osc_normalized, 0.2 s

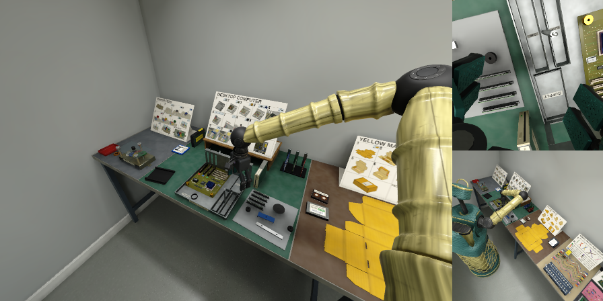R 683 -171 163, 1 0 -100, 95 31 1, 100. Base. Head -10 35. Camera 137 -16 727, 81 -14 -57, -17 -98 0

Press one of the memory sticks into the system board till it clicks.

[-0.194, -0.220, -0.156, -0.002, 0.000, 0.408, -0.78, 0.000, 0.000, 0.000, 0.000, 0.000]
